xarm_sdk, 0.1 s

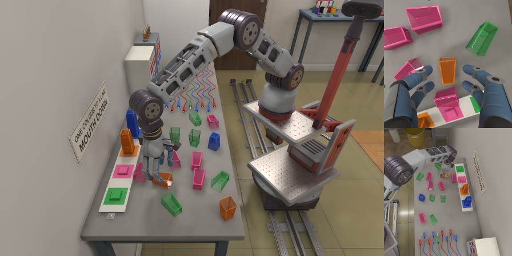R 964 124 68, -6 7 -100, 77 64 0, 58, tips 18 -37 147, 18 37 147, -18 37 147, -18 -37 147. Base. Camera 1152 667 680, -39 -69 -61, -87 50 0
arm.set_servo_cartesian([963.8, 123.9, 67.7, 179.8, -5.3, 129.7])
arm.set_gripper_position(392)
arm.move_thumb(18.4, -37.1, 146.8)
arm.move_index(18.4, 37.0, 147.0)
arm.move_middle(-18.4, 37.2, 146.8)
arm.move_ring(-18.4, -36.9, 146.8)
base.move(0.0, 0.0, 0.0)

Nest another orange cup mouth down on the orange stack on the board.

arm.set_servo_cartesian([970.8, 117.8, 69.4, 179.4, -20.4, 130.3])
arm.set_gripper_position(397)
arm.move_thumb(18.4, -38.1, 146.9)
arm.move_index(18.4, 37.4, 147.0)
arm.move_middle(-18.4, 37.5, 146.9)
arm.move_ring(-18.4, -37.2, 146.8)
base.move(0.1, 0.1, 0.0)
